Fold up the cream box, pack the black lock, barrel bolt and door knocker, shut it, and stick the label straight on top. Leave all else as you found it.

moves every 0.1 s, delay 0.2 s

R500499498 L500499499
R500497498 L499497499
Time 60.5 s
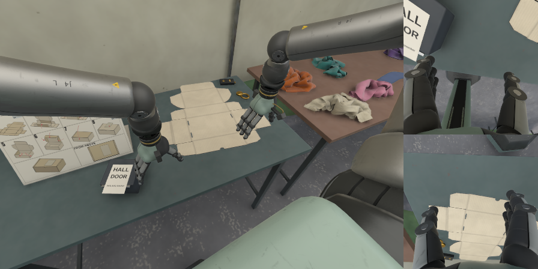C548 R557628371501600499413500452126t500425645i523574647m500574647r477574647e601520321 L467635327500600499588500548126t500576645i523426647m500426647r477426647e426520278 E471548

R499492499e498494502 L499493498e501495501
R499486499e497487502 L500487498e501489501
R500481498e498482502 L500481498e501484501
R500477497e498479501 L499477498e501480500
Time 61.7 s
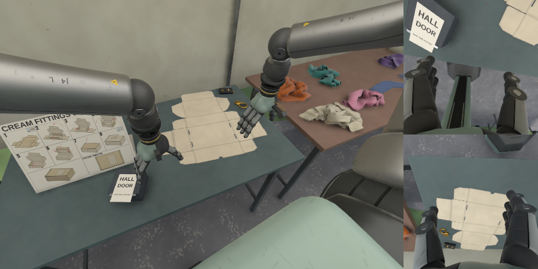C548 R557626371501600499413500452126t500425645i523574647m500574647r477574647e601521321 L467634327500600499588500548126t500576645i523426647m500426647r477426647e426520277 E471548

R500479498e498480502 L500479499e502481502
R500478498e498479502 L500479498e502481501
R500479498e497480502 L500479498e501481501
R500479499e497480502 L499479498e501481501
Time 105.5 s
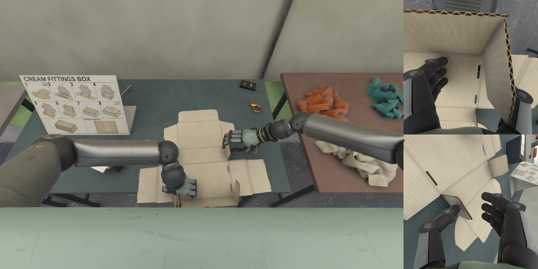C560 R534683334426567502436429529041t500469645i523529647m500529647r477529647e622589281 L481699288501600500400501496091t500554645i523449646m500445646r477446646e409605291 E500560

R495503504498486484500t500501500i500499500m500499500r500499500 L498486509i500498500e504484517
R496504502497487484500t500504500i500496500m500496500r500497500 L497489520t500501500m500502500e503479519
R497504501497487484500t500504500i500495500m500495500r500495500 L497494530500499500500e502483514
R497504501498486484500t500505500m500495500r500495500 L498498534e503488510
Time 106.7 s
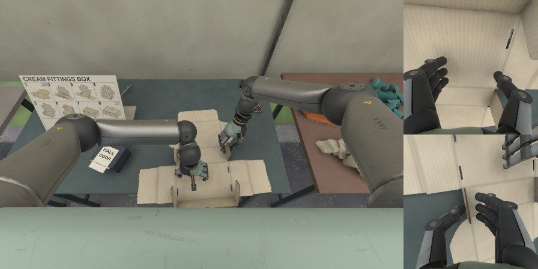C560 R533689335478591464403477500017t500481645i523516647m500516647r477517647e583581311 L494696304500600500400500492090t500555645i523448646m500447646r477447646e425599302 E500560

R497501501495498495500t500501500i500499500m500499500r500499500e455498502 L500507497
R498499501499499498500t500505498i500497499m500497499r500497499e483492503
Rt500510496i500495498m500495498r500495498e498488504 L500500498
Rt500511496i500494498m500494498r500494498e500489503 Lr500500501
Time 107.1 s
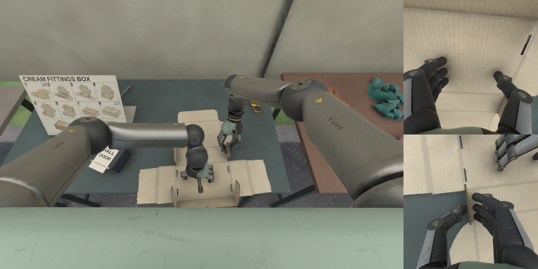C560 R533690336490588453401487497009t500485645i523512647m500511647r477512647e561581314 L499699303500600500400500492090t500555645i523447646m500447646r477447646e430602301 E500560

Re498491503
R502502497497499497500t500511495i500494498m500493498r500494498 L499505498r500499500
R502503497493498494500t500514493i500492497m500492497r500492497 L499510496
R498502497495498495500t500514493i500492497m500491497r500491497e455525487 L498511496
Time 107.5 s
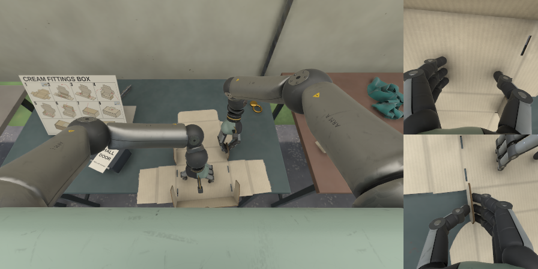C560 R533691336491588453401488497000t500491643i523508645m500508645r477508645e561576316 L498699303500600500400500492090t500555645i523447646m500447646r477448647e429602301 E500560

Rt500514493 Li500499501m500500501
R502500493501500499500i500492497 L498511496r500497501
R504495486503500499500i500491496
R504492481506500500500 Lr500496501
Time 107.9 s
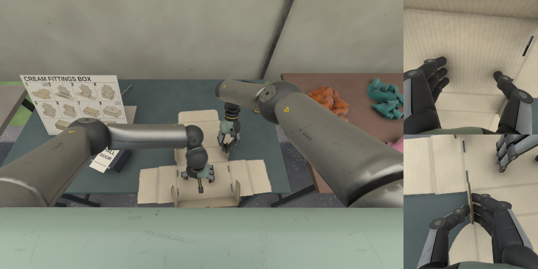C560 R534691337497585448400494496000t500492642i523508645m500507645r477507645e548582313 L500700304502600501400502492090t500554644i523447646m500446646r477449646e430602301 E500560

R503491481509500501500 Lt500500501i500499501r500496500
R502491481513500501500
R501492482516500502500 Lt500500501r500496500
R500494482518500502500
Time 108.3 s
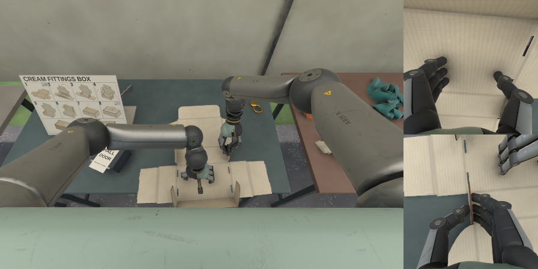C560 R534689332497590457400495495000t500492643i523508646m500507646r477506645e569576316 L499700303502600500400502494090t500555644i523447646m500447647r477448647e429602301 E500560

R500495482518500502500 Li500499501
R500497482518500501500e530496490
R500499482518501500500e523498491 Lm500501501
R499501482518502500500t500515492i500489495m500491496r500495498 Li500498501
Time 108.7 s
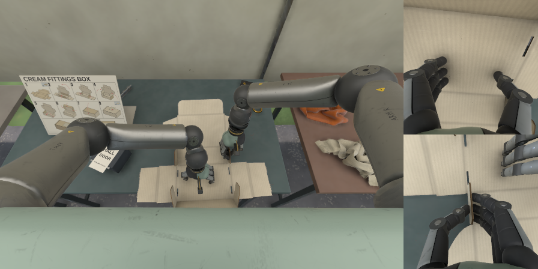C560 R534687326495599486400494493000t500491643i523508646m500507646r477506645e593571311 L499700303502600500400502494090t500555645i523447646m500446647r477447646e429602301 E500560

R499503481518502500500
R500505481516502500500 Lr500497500
R500507481515503500500 Lm500502500
R500509480512505500500 Lt500501501
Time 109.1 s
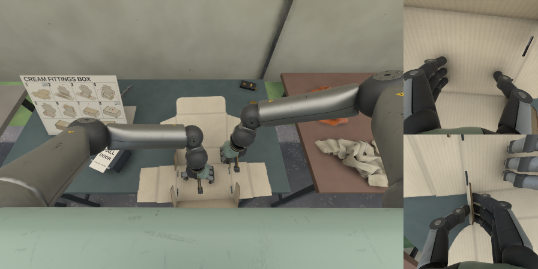C560 R534687322495599512400496494000t500492642i523508646m500507645r477506645e599572309 L499700303502600500400502494090t500554645i523447647m500446647r477446647e429602302 E500560

R500512480509506501500
R499515481505506501500e499517495 Lr500500501
R499517482502507502500i500490495r500493497e498516495 Lr500501501
R500514488501505502500 Lr500501500
